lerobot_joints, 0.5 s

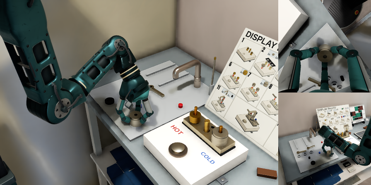R joints -13 -4 108 -41 -104 -96, 357 -7 28, 0 0 -100, -15 99 0, 38, tips 0 -26 152, 24 14 152, -24 14 152. Torso joints 802. Base. Camera -131 -602 693, 52 61 -59, 74 -67 -4
{"j1.pos": -13.2, "j2.pos": -3.8, "j3.pos": 107.7, "j4.pos": -41.1, "j5.pos": -103.7, "j6.pos": -95.6, "grip.pos": 26, "thumb_x.pos": 0.0, "thumb_y.pos": -26.3, "thumb_z.pos": 151.6, "index_x.pos": 24.4, "index_y.pos": 14.1, "index_z.pos": 152.0, "middle_x.pos": -23.6, "middle_y.pos": 13.6, "middle_z.pos": 151.9, "t1.pos": 801.7, "forward.pos": 0.0, "left.pos": 0.0, "turn_left.pos": 0.0}

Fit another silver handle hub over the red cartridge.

{"j1.pos": -13.5, "j2.pos": -4.2, "j3.pos": 111.8, "j4.pos": -42.0, "j5.pos": -105.5, "j6.pos": -97.6, "grip.pos": 15, "thumb_x.pos": 0.0, "thumb_y.pos": -5.4, "thumb_z.pos": 141.6, "index_x.pos": -4.6, "index_y.pos": -2.9, "index_z.pos": 135.0, "middle_x.pos": 5.4, "middle_y.pos": -2.3, "middle_z.pos": 134.9, "t1.pos": 801.8, "forward.pos": 0.0, "left.pos": 0.0, "turn_left.pos": 0.0}
